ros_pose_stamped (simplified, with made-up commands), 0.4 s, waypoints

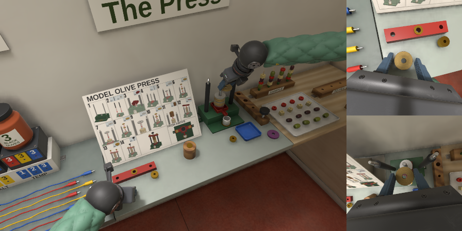R 837 -151 202, 50 5 -87, 10 -99 0, 49. L 650 361 17, 46 -20 -86, -39 -92 0, 58. Base. Camera 238 300 725, 69 -24 -69, -38 -92 -6
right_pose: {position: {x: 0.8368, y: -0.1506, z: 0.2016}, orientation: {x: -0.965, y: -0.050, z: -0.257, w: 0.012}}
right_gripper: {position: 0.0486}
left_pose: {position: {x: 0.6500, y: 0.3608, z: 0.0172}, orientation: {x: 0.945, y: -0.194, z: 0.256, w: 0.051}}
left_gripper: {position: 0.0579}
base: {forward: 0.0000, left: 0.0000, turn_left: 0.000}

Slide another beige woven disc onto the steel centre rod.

right_pose: {position: {x: 0.8735, y: -0.1513, z: 0.1959}, orientation: {x: -0.965, y: -0.051, z: -0.257, w: 0.012}}
right_gripper: {position: 0.0407}
left_pose: {position: {x: 0.6508, y: 0.3611, z: 0.0165}, orientation: {x: 0.945, y: -0.194, z: 0.256, w: 0.051}}
base: {forward: -0.0001, left: 0.0000, turn_left: 0.000}
